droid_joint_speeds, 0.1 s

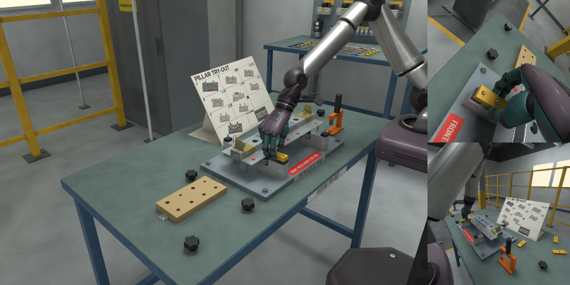R joints -8 41 51 102 -13 22 -37, 348 424 82, 0 -1 -100, -1 100 -1, 19, tips 15 30 124, 23 64 125, 6 64 125, -10 43 56, -22 42 51. Torso joints 686. Base. Camera -187 1208 591, 65 -62 -45, -70 -71 -4

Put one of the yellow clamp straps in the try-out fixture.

[0.16, -0.17, 0.18, -0.04, 0.10, 0.24, -0.02, 0.79, 0.000, -0.032, 0.000, -0.001, 0.022, -0.009, 0.001, 0.031, 0.000, 0.000, 0.000, 0.000, 0.000, 0.000, 0.000, 0.000, 0.000, 0.000, 0.00]
